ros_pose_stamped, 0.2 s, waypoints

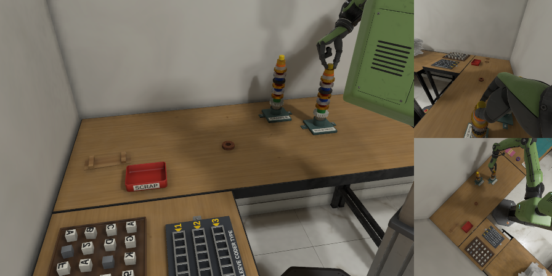R 396 -376 259, -38 29 -88, 60 80 1, 5, tips 17 32 125, 17 60 125, 6 45 63, -10 43 56. Base. Camera -159 684 704, 63 -53 -56, -66 -75 -2
pose: {position: {x: 0.3961, y: -0.3756, z: 0.2590}, orientation: {x: -0.304, y: -0.921, z: -0.079, w: 0.230}}
gripper: {position: 0.0052}
thumb: {thumb_x: 0.0170, thumb_y: 0.0323, thumb_z: 0.1246}
index: {index_x: 0.0166, index_y: 0.0604, index_z: 0.1245}
middle: {middle_x: 0.0063, middle_y: 0.0446, middle_z: 0.0626}
ring: {ring_x: -0.0099, ring_y: 0.0432, ring_z: 0.0558}
base: {forward: 0.0000, left: 0.0000, turn_left: 0.000}

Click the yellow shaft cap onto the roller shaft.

pose: {position: {x: 0.3952, y: -0.3757, z: 0.2567}, orientation: {x: -0.299, y: -0.923, z: -0.076, w: 0.231}}
gripper: {position: 0.0000}
thumb: {thumb_x: 0.0193, thumb_y: 0.0664, thumb_z: 0.1095}
index: {index_x: 0.0213, index_y: 0.0309, index_z: 0.1107}
middle: {middle_x: 0.0063, middle_y: 0.0447, middle_z: 0.0635}
ring: {ring_x: -0.0099, ring_y: 0.0433, ring_z: 0.0557}
base: {forward: -0.0003, left: 0.0000, turn_left: 0.000}
